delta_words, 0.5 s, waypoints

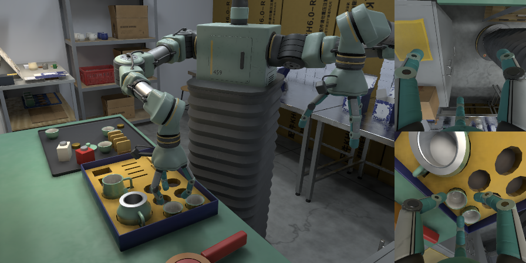R -72 476 719, 0 100 -1, 58 1 81, 60, tips 0 -38 146, 33 19 146, -32 19 146. L 345 276 701, 0 100 0, -88 0 47, 142, tips 0 82 147, 71 -41 147, -71 -41 147. Base. Camera 1456, 0 38 93, 100 0 0

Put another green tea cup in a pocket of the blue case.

R left 111 up 22 away 178 ccw 5 open 1t500500500i501500500m499500500 L left 1 up 1 away 1 tipaway 0 B500500500
